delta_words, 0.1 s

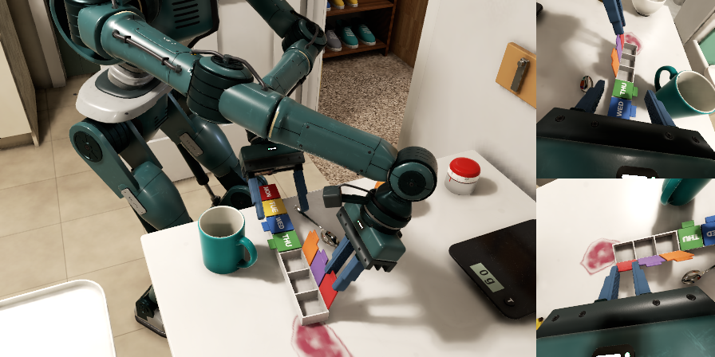R 114 616 508, -42 90 -10, -27 -2 96, 23. L 32 620 663, 21 58 -79, -97 0 -26, 71. Camera 696, 1 64 77, 100 -1 0

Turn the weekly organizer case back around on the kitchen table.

R right 2 up 25 away 3 tipaway 0 close 10 L right 4 up 28 away 40 ccw 1 open 3
